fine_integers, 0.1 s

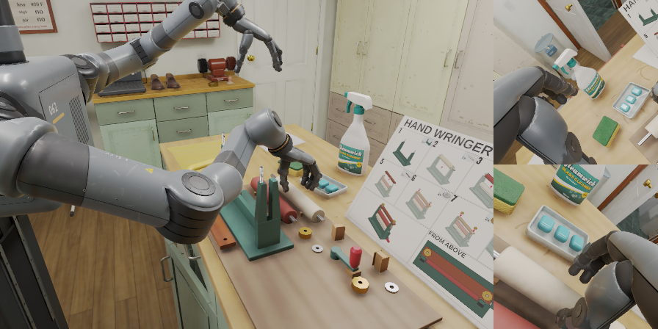R 640 89 66, 1 -1 -100, 97 22 1, 46, tips 17 16 124, 26 78 125, 6 78 125, -15 78 121. L 569 252 367, 0 0 -100, -100 0 0, 96, tips 17 13 122, 29 -106 123, 6 -107 125, -18 -107 121. Base. Camera 365 -676 503, 16 89 -42, 98 -18 -2
63975,8853,6647,19520,24488,-19,4581,1696,1562,12368,2636,7780,12469,560,7806,12465,-1536,7801,12118,56873,25224,36668,22208,-22217,5,9600,1693,1270,12194,2906,-10598,12349,560,-10690,12459,-1799,-10701,12100,0,0,0

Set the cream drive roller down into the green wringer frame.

63939,8641,4827,19527,24483,-96,4564,1627,1602,12366,2618,7791,12467,560,7844,12464,-1570,7777,12115,56887,25236,36658,22210,-22217,5,9600,1693,1270,12194,2906,-10598,12349,560,-10690,12459,-1799,-10701,12099,0,0,1
